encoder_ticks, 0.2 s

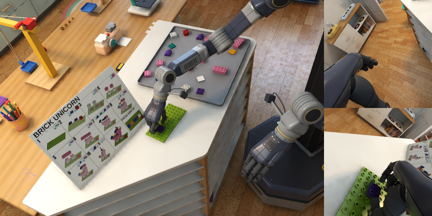R joints 28 46 -45 51 49 -52 -28, 660 -214 20, 4 3 -100, 89 45 5, 22, tips 16 21 106, 17 73 107, 6 43 74, -10 40 65, -21 40 58. L joints 46 52 -52 108 35 -98 26, 516 231 235, 0 0 -100, -100 0 0, 96, tips 15 12 123, 21 -106 124, 4 -106 125, -13 -107 122, -28 -104 102. Torso joints 573. Base. Camera 909 553 1139, -22 -59 -78, -86 49 -14
2371,2577,1534,2628,2607,1461,1724,22,16,21,106,17,73,107,6,43,74,-10,40,65,-21,40,58,2571,2643,1457,3273,2442,930,2345,96,15,12,123,21,-106,124,4,-106,125,-13,-107,122,-28,-104,102,573,0,0,2048

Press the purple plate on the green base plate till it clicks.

2371,2576,1533,2631,2602,1464,1726,23,16,20,106,17,74,107,6,43,74,-10,40,65,-21,40,59,2570,2643,1457,3272,2442,930,2345,96,15,12,123,21,-106,124,4,-106,125,-13,-107,122,-28,-104,102,573,0,0,2048
